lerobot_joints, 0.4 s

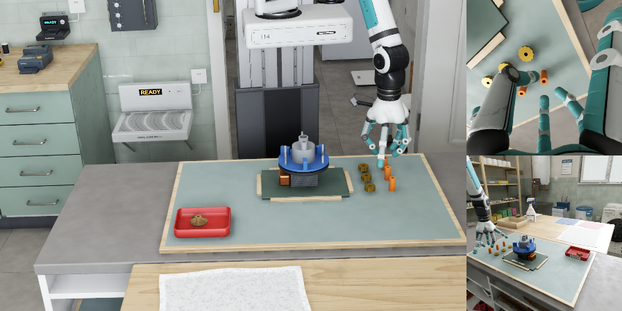R joints -27 46 104 0 30 -60, 525 234 73, 0 0 -100, 5 100 0, 36, tips 0 -26 146, 110 -36 131, 15 21 146, -15 21 147, -113 -37 129. Torso joints 834. Base. Camera 2062 -191 849, -90 1 -44, 4 100 -6
{"j1.pos": -26.7, "j2.pos": 46.5, "j3.pos": 103.6, "j4.pos": 0.0, "j5.pos": 29.9, "j6.pos": -60.4, "grip.pos": 23, "thumb_x.pos": 0.0, "thumb_y.pos": -26.4, "thumb_z.pos": 146.4, "index_x.pos": 110.4, "index_y.pos": -35.7, "index_z.pos": 131.5, "middle_x.pos": 15.4, "middle_y.pos": 21.3, "middle_z.pos": 146.4, "ring_x.pos": -15.1, "ring_y.pos": 20.9, "ring_z.pos": 146.6, "little_x.pos": -112.8, "little_y.pos": -36.7, "little_z.pos": 129.1, "t1.pos": 834.4, "forward.pos": 0.0, "left.pos": 0.0, "turn_left.pos": 0.0}

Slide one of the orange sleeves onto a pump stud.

{"j1.pos": -26.6, "j2.pos": 47.0, "j3.pos": 103.3, "j4.pos": 0.0, "j5.pos": 29.6, "j6.pos": -60.5, "grip.pos": 22, "thumb_x.pos": 0.0, "thumb_y.pos": -24.9, "thumb_z.pos": 146.4, "index_x.pos": 113.9, "index_y.pos": -36.7, "index_z.pos": 128.0, "middle_x.pos": 15.3, "middle_y.pos": 20.6, "middle_z.pos": 146.4, "ring_x.pos": -14.1, "ring_y.pos": 19.4, "ring_z.pos": 146.6, "little_x.pos": -113.0, "little_y.pos": -36.7, "little_z.pos": 128.9, "t1.pos": 834.3, "forward.pos": -0.1, "left.pos": 0.2, "turn_left.pos": 0.0}
